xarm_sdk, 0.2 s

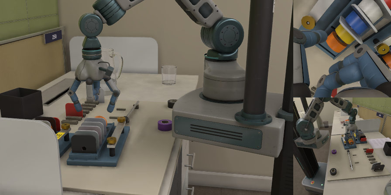R 444 141 119, 1 0 -100, 92 40 1, 81, tips 0 -50 157, -17 0 123, 0 50 158, 22 0 94. Base. Camera -241 1024 480, 47 -84 -29, -87 -48 -1
arm.set_servo_cartesian([444.4, 141.2, 119.3, 179.7, 0.0, 113.3])
arm.set_gripper_position(427)
arm.move_thumb(0.0, -49.8, 157.3)
arm.move_index(-17.4, 0.0, 122.5)
arm.move_middle(0.0, 49.8, 157.5)
arm.move_ring(22.5, 0.0, 94.3)
base.move(0.0, 0.0, 0.0)

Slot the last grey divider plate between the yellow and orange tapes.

arm.set_servo_cartesian([477.5, 98.2, 117.5, 179.6, 0.1, 113.7])
arm.set_gripper_position(424)
arm.move_thumb(0.0, -50.2, 157.4)
arm.move_index(-24.6, 0.0, 110.4)
arm.move_ring(23.2, 0.0, 98.4)
